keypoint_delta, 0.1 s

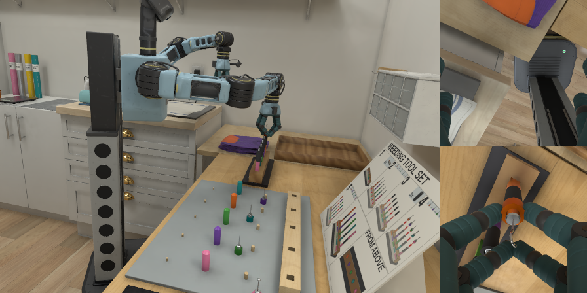R 225 323 1282, 0 100 0, 97 0 23, 12, tips 18 -15 130, 19 14 131, -19 5 127, -19 -6 127. L 15 168 1511, 0 100 0, 21 0 -98, 112, tips 19 66 131, 19 -66 131, -19 -66 131, -19 66 131. Base. Camera 466, 2 29 96, 100 -6 0

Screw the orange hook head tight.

R492500499512499513489499490t500517492i500473485m500483490r500516491 L500500500 B500500500
